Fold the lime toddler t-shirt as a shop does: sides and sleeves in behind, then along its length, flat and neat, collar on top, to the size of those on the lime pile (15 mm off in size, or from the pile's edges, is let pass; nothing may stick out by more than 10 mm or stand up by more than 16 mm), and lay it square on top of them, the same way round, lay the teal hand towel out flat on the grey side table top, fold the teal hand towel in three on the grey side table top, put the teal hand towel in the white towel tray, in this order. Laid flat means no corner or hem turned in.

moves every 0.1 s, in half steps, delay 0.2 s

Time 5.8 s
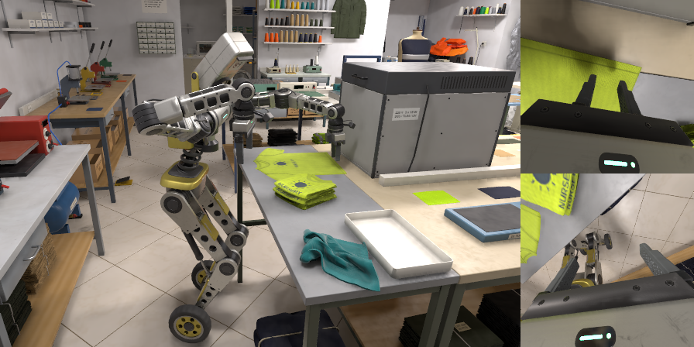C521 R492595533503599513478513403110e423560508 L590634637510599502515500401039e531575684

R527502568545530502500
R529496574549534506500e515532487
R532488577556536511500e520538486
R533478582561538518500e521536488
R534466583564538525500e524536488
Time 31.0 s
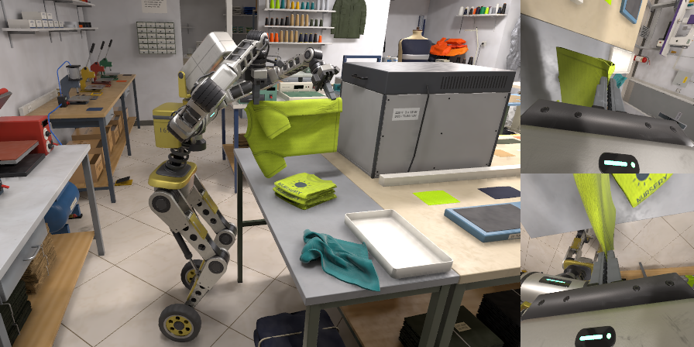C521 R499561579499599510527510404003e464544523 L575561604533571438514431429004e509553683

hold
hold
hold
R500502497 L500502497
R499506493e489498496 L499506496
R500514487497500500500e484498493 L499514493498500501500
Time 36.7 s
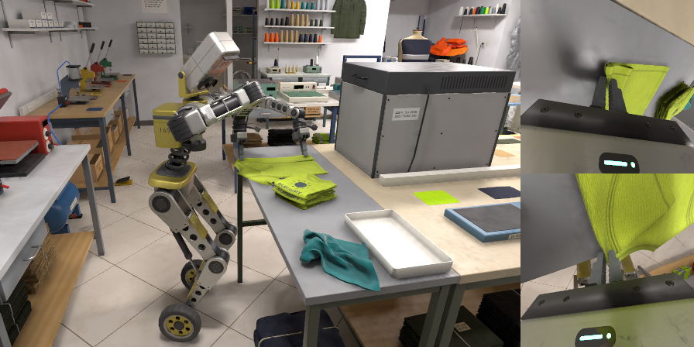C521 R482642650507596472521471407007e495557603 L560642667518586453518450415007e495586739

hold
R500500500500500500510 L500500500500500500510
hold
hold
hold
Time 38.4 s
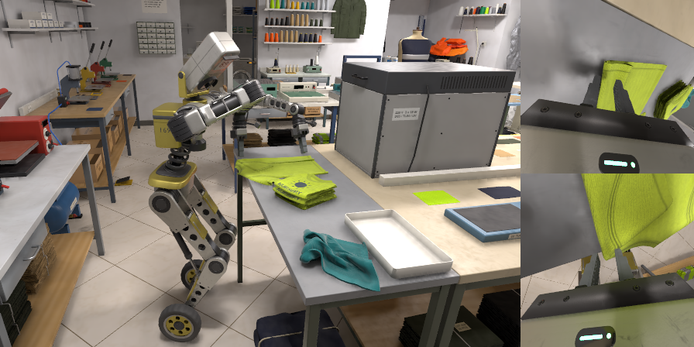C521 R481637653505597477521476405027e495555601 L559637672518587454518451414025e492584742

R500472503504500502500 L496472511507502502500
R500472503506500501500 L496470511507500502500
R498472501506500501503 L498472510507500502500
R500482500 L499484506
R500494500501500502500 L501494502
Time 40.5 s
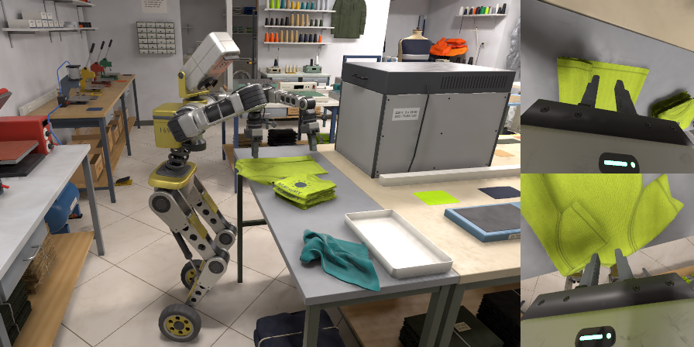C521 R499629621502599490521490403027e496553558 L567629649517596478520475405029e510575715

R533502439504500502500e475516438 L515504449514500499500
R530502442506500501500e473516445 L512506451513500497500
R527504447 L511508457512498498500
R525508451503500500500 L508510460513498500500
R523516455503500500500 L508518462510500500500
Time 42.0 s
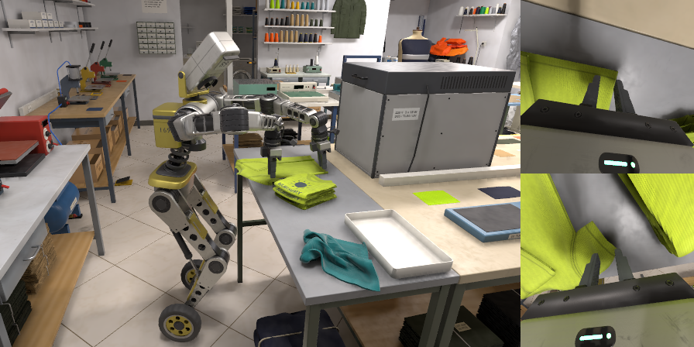C521 R516637589500600499522499403027e483565528 L574639622519598505522500402026e514579672

R497510500501500502500 L500508500
R496516501 L501512502
R496520501 L501514502
R495522504 L501516502
R495522504 L501516502
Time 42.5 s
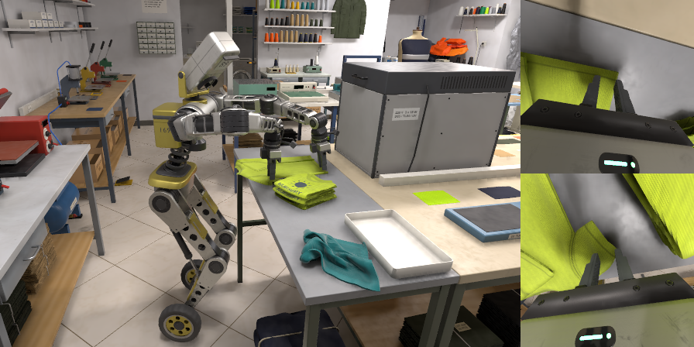C521 R515639590500600500522500403027e483566527 L574640623518598504522500402026e514580672

R497518503 L502512499
R496512501500502500500 L500510500
R497506500
hold
hold
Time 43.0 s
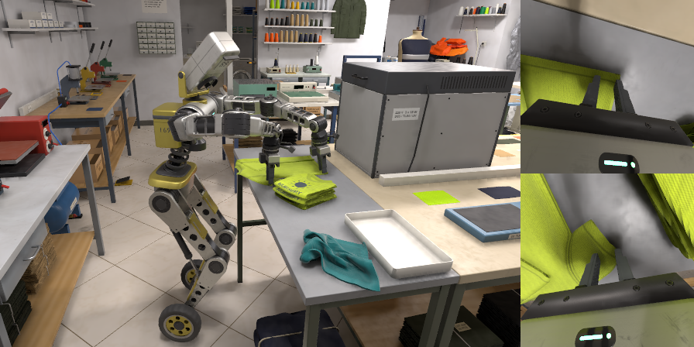C521 R514644590500600500521500402027e484568528 L574644623519598504522500402026e514583672

hold
R500502500 L502502499
R500504500 L502504499
L500506500
R501502502 L501506502
R501502502 L501508502
R500504500 L503508500
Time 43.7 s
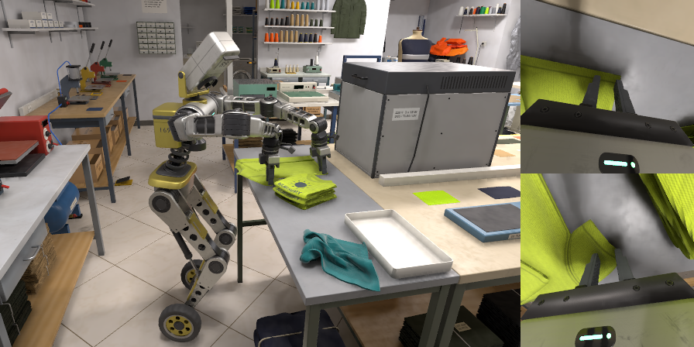C521 R514644590500600500521500402027e485568528 L574645623519598504522500402026e514583671

hold
R500504500
hold
R500504500 L500506500
hold
R500504500 L500508500
hold
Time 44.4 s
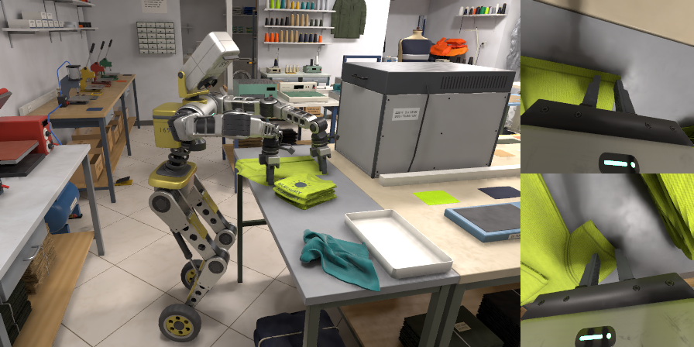C521 R514645590500600500521500402028e485569528 L575645623519598504522500402026e514583671

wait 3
R500506500
R500506500501500502494 L500506500498500501495
hold
L500508500
hold
R500504500500500500495 L500508500500500500494
hold
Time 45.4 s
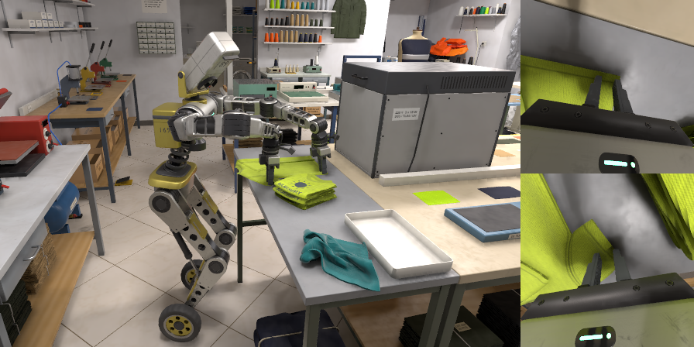C521 R514645590500600500521500402022e485569528 L575645623519598504522500402021e514583671

R500506500500500500497
hold
R500506500501500502497 L500508500500500500495
hold
R500506500500500500497
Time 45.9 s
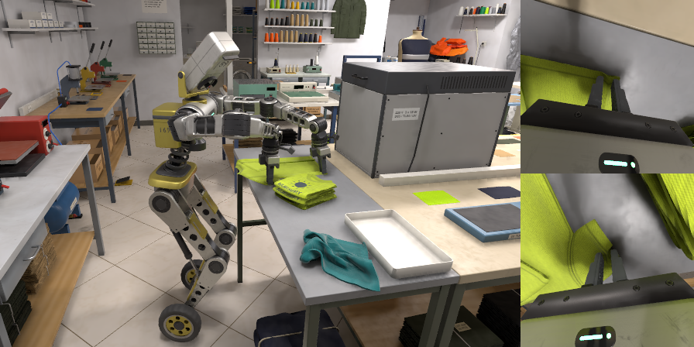C521 R514645590500600500521500402012e485569528 L575645623519598504522499403011e514583672

hold
R500506500501500502497 L500506500501500502497
R500506500501500502500 L500508500501500502497
R502506499500500500503 L500508500500500500497
hold
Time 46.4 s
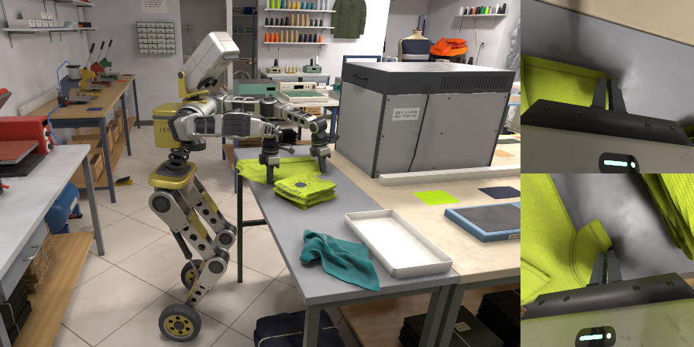C521 R514645590500600500521500402004e485569528 L575645623519598504522500403007e514583671

R500506500500500500495
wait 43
L500510500
hold
L500508500
hold
hold
hold
hold
hold
hold
hold
R500498500 L501506502498500501500
R500490503498500501500 L501504502
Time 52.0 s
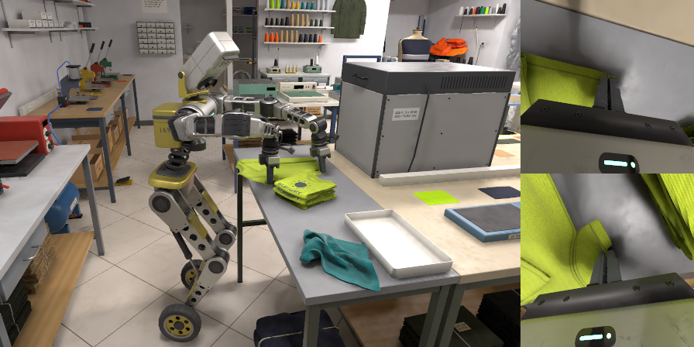C521 R514645590500600500522500402003e485569528 L575645623519598504522500403002e514583672

R499478508496500501500 L500500503494502499500
R497466513494500499500 L500494503492502499500
R495458517493500498500 L501488507489500499500
R494456518490500498500 L499486506487500497500
R495460522490500498500 L499486506486502499500
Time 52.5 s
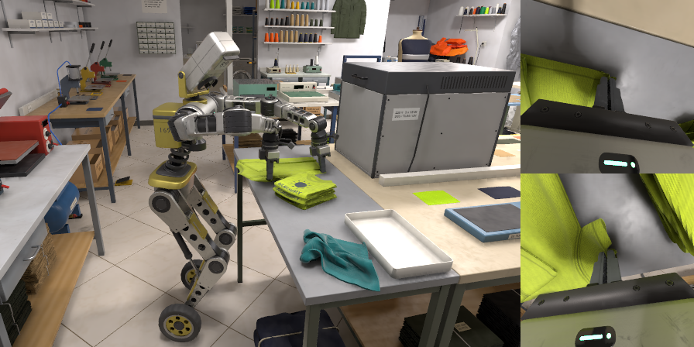C521 R513638593501600496522496402003e486565531 L575644624519598498522494403002e515583677

R495464525492500499500 L499488506486502499500
R493470526492500499500 L498490507486502499500
R493472529492500499500 L498490507487502497500
R494474531492500499500e513470541 L498490510489500499500
R494476531493500498500e511472542 L498492510487500500500
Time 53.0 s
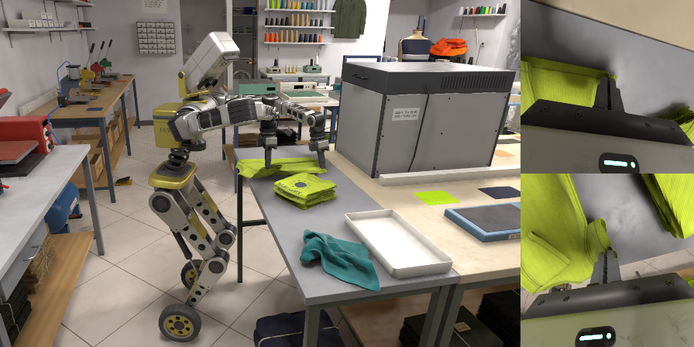C521 R512629599502599489522488403003e489559537 L574640625521597486520482404002e516582686

R491480533492500496500 L499492508486502499500
R489482534490500498500 L499494508487502497500
R489484534492500499500 L498494510487502497500
R492486535492500499500 L498494510486502499500
R491490536492500499500 L498494510486502499500
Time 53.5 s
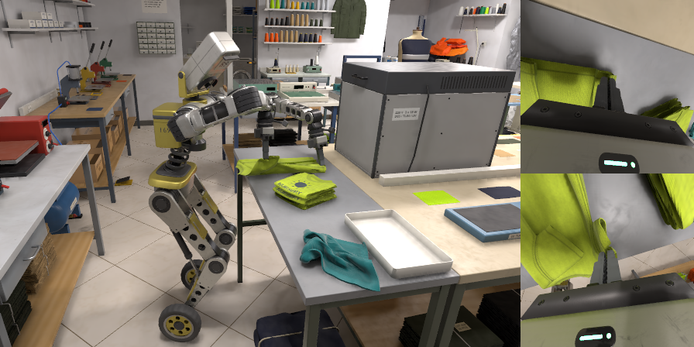C521 R510623608504598480522480404003e492553549 L574638627522594475519471406002e515582696

R492492538493500498500 L499496511489500499500
R491496536492500496500 L499496511489500499500
R491500536490500498500 L498498510486502499500
R489502537492498499500 L498500510486502499500
R491502536492500499500 L498500510487502497500
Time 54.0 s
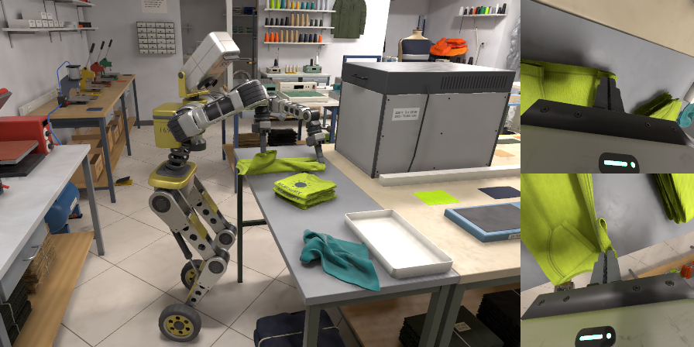C521 R507621618506596473521472406003e495550562 L573637630523590463517459410002e514584704

R491504536493500498500 L498500510487502497500
R489508534493500498500 L498500510486500499500
R491512533490500498500 L498502510487500500500e490504526
R492516532490500498500e499502555 L499502508489502499500e491506523
R491518530492500499500 L499502508487502497500
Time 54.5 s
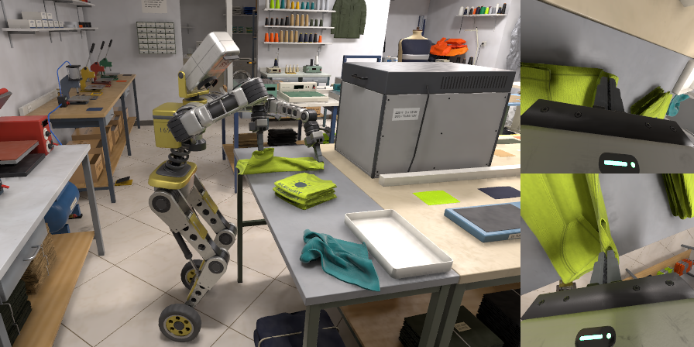C521 R504622627507593465521464409003e497550576 L572637633525584452515448416002e511588713

R493520529493500498500 L498506507486502499500
R493524526493500498500 L498508507486502499500
R495526525493498498500 L498508507489500499500
R493532523493498498500 L498508507492500499500
R494538521 L499510506494500499500
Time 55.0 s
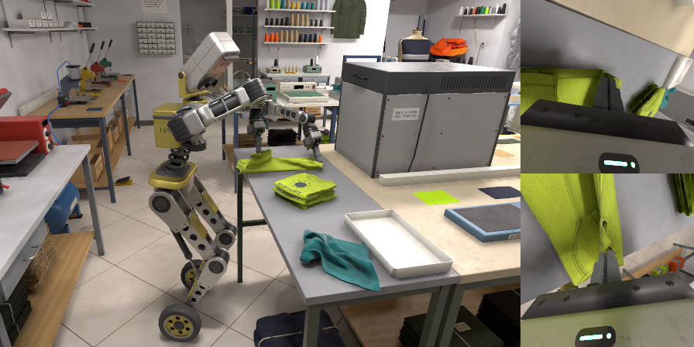C521 R502628635509590458520457412003e497552590 L572638635525578442513438423002e509592719

R495538517497500500500 L499512506497500500500
R496536514 L500510503497500500500
R498528510 L500506503
R498518507 L501506502
hold
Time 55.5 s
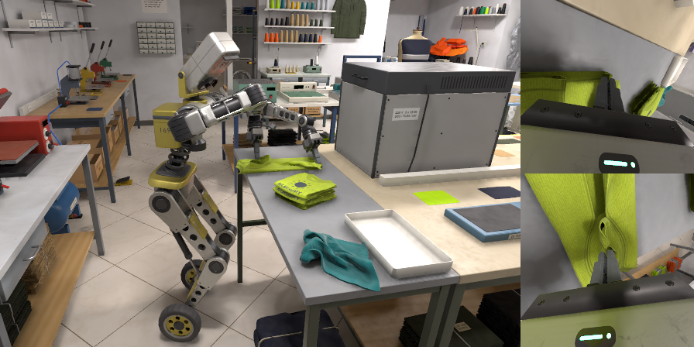C521 R501638641510589455520454414003e497560600 L572641637525575439513435426002e507595721

hold
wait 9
R500498500 L498498501
R499496498 L498496501
R500492497497502500500 L498494504
R500488497 L499494506
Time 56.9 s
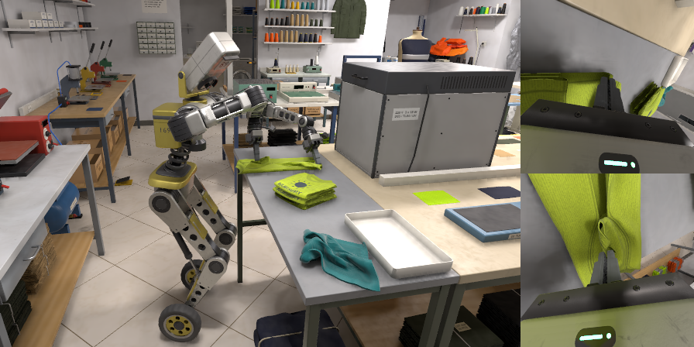C521 R501639641510589455520454414003e497560600 L572641637525575439513435425002e507595721

R500486497497500500500 L499492508498502501500
R502488496 L498492510
R503490495497500500500 L497494513501500502500
R502492493496500498500 L496496514
R502496493496500498500 L497496515501500502500
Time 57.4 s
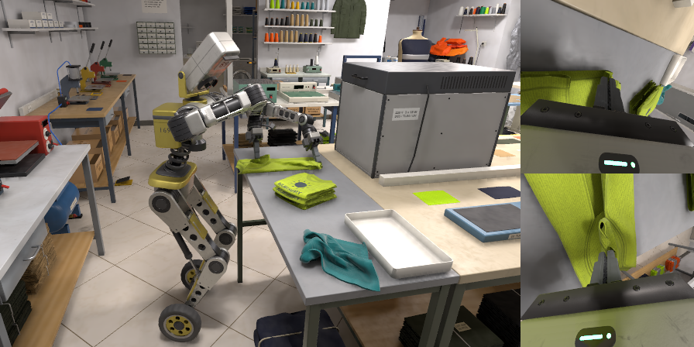C521 R501636640510588453520452414003e497559600 L571639638524575438512434426002e506595723

R502498493 L497498515
R502500493497500500500 L497500515
R502502493 L497502515501502502500
R501506494497500500500 L496502514
R502508493496500498500 L497502513
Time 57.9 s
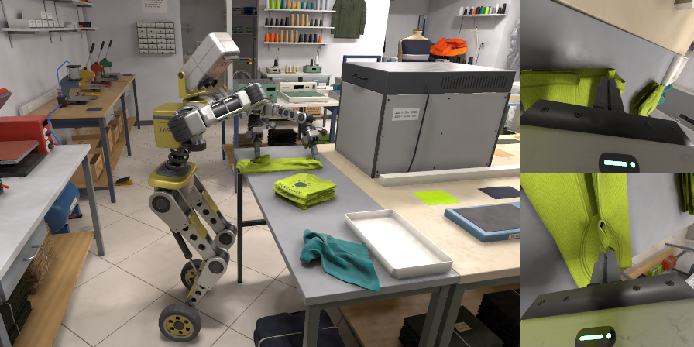C521 R502635638511586450519449416003e497558599 L570639643523576439513435425002e504594726

R502510493 L497504513500500503500
R501512494e498498504 L497506513
R502514496 L498506510
R500512497497500500500 L498506507
R500510497 L500506503
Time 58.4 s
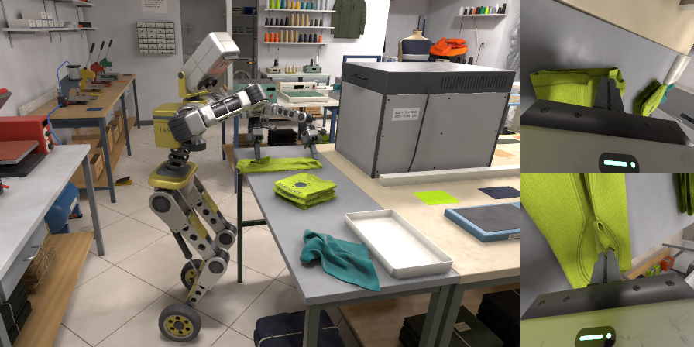C521 R502637636511585449519448417003e497558600 L570639646522576439514436425002e503594727

R500508500 L501504502
hold
R500500500
hold
hold
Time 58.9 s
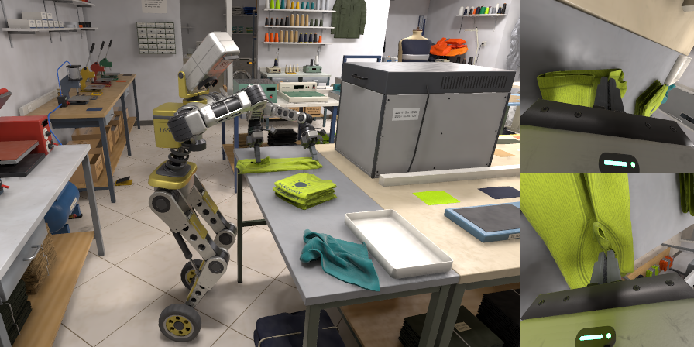C521 R502640636511584448519446418003e497559601 L569641647522576439514436425002e503595728

hold
R502494499 L499496498503500500500
R500486497503500500500 L499492498
R501476492506500501500 L502486496506500501500
R503468487507500502500 L502482496508500501500
R503462485508502504500 L501478492510500502500
R503460482510502502500 L502476490513500503500
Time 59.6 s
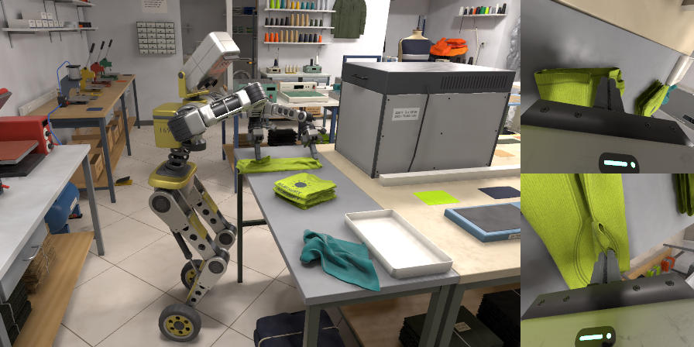C521 R502635634511586451519450416003e497556596 L570638646521579442514439422002e504593726

R505464481508500501500 L503480487513498503500e517470476
R505470478508500501500 L503484487513498503500
R505474475510500502500 L503484487513500503500
R507478474510500502500 L504486486513500503500
R506480472510500502500 L505488483513498503500
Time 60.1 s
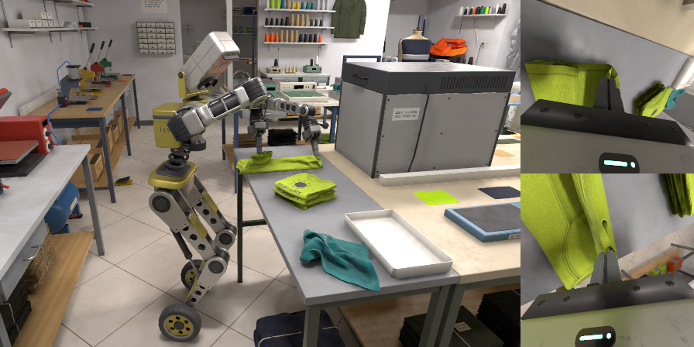C521 R504625629509591459520458411003e497551584 L570632643519585452516449416002e508586720

R506482472510500502500 L503490485513498503500
R507486471510500502500 L503492485513500503500
R508490468510500502500 L505494483513500503500
R508492468510500502500 L505496481513500503500
R508496468510500502500e490498449 L505498481513500503500
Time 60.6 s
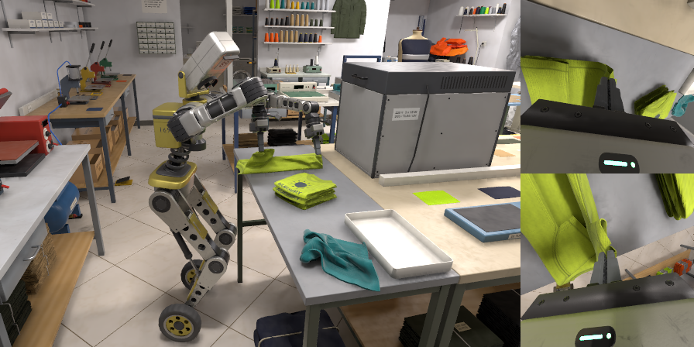C521 R506621621507594468520467408003e496549569 L571630639517591462518459410002e512582712

R509498467510500502500e488500448 L503500482513498503500
R508498465510500502500e488504448 L503500482511498501500
R508502465510500502500 L505500481511500501500
R509506467510500502500 L505504481513500503500
R508508468510500502500 L506506482514500501500
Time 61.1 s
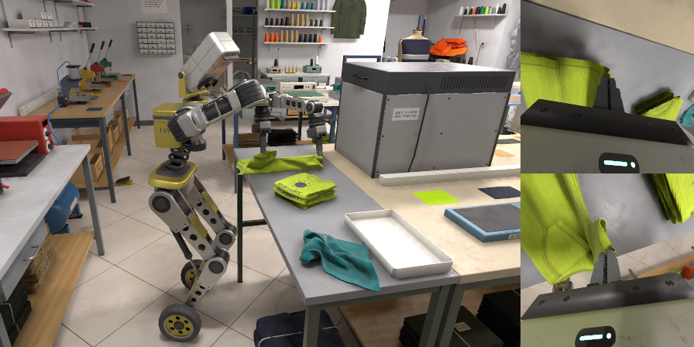C521 R507620613505597476521475405003e494549558 L572630634516595472519469407002e514579703

R508510468510500502500 L505506483514498501500
R508512468510500502500 L503508482513498503500
R508516468510500502500 L503510482513500503500
R506520469511500501500 L505512483513500503500
R507522471511500501500 L505512483513500503500
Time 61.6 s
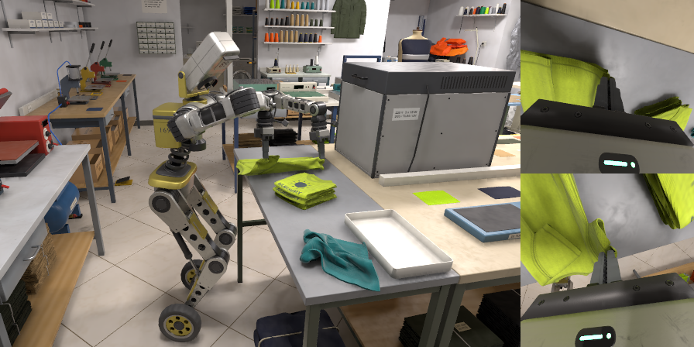C521 R510623604503599485522485404003e490553545 L573631629514598484521481404002e515578691

R506522472510500502500 L503514485511500501500
R507526474510500502500 L503516485511498501500
R507528477510500502500 L504520486513498503500
R505532478510500502500 L503520487513500503500
R504538479e488518476 L503522487508500501500
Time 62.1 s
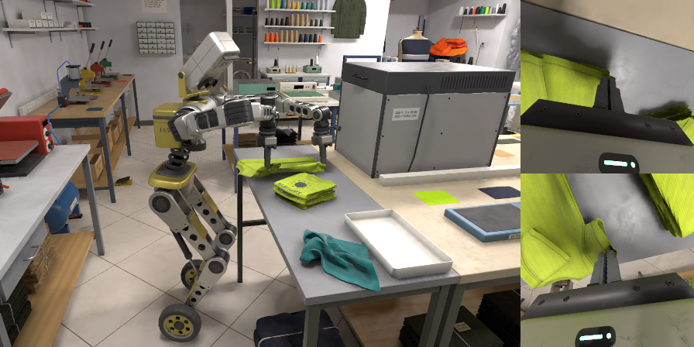C521 R512630595501600496522496403003e485561532 L575636625511599497522494403002e514580674

R505542481503500500500e493516485 L502524490506500501500
R503540485503500500500 L502526493
R503538487503502500500 L502522493503500500500
R501528492 L502516496
R502518496 L500512497
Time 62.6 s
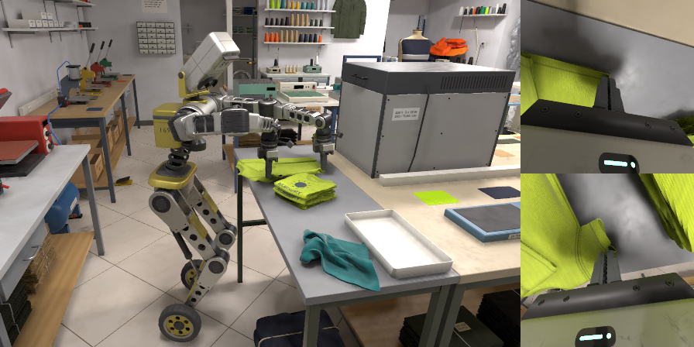C521 R513641590500600500522500402003e484567527 L575642622510599502522500402002e512584664

R502508499
hold
hold
hold
L500498497500500500508
L501498494500500500518
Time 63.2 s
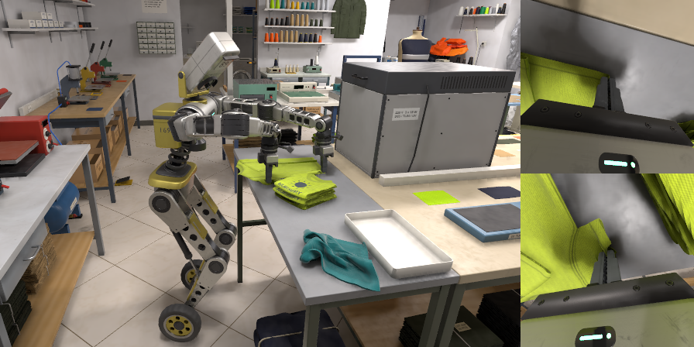C521 R513644590500600500521500402003e484568527 L575644622510599502522500402002e511585663

L501498494
L500496497500500500508
L500494497
L502494499502500499506
L500494500
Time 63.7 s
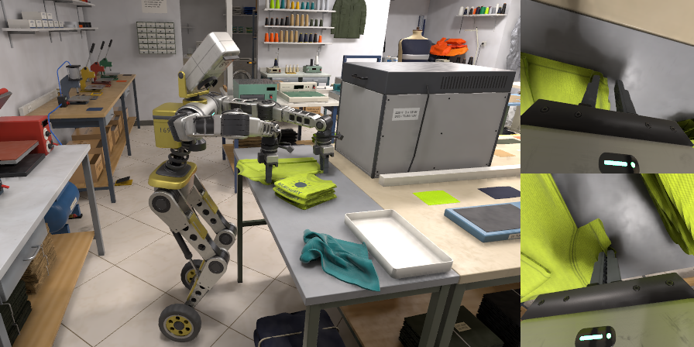C521 R513643590500600500521500402003e484568527 L575643621510599502522500402028e511585661

L500492500500498500506
L500490500
L499490498500500500500
L500494500
hold
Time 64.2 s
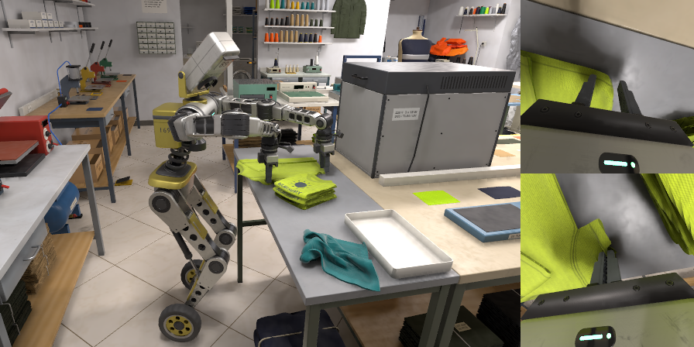C521 R513643590500600500521500402003e484568527 L575641621510599502522500403040e510584660

L500500500
hold
hold
L492500499500500503500
L482500497498500504500
L469500494498500507500
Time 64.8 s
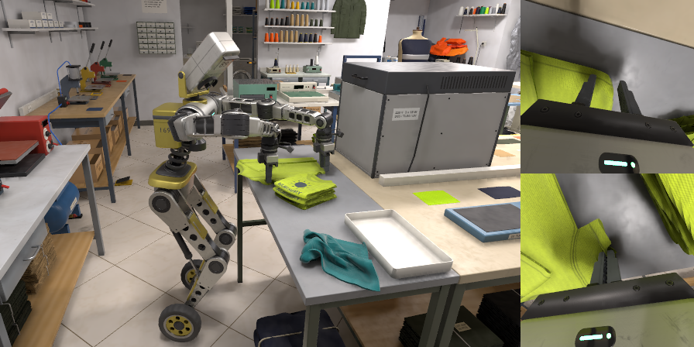C521 R513643590500600500521500402003e484568527 L575640620510600503522500402040e511584661

L464500493498500510497
L465500492497500513500
Re499500498 L472502494497500513500e503494510
L478510495
L485516497
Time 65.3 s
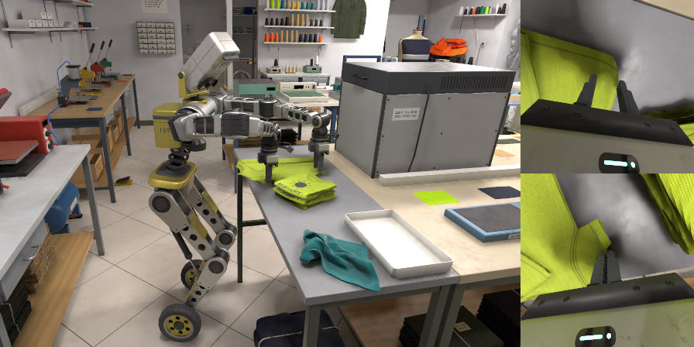C521 R513643590500600500521500402003e484568527 L567640619502600500522500402037e513583667

L490518498
L497514500
hold
hold
L500500500
